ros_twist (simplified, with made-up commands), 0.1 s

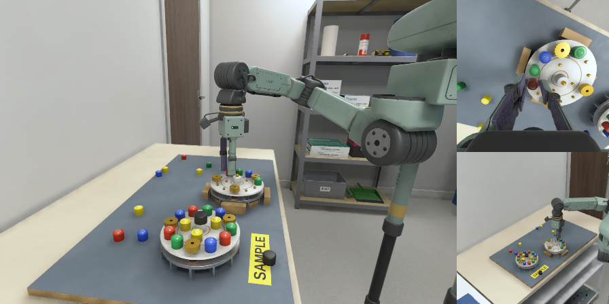R 623 -37 82, 0 0 -100, -37 93 0, 28. Base. Camera 542 596 315, 13 -95 -28, -99 -14 2

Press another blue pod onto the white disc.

twist: {linear: {x: 0.019, y: -0.006, z: 0.090}, angular: {x: 0.00, y: 0.00, z: 0.09}}
gripper: {position: 0.028}
cmd_vel: {linear: {x: 0.000, y: 0.000}, angular: {z: 0.00}}
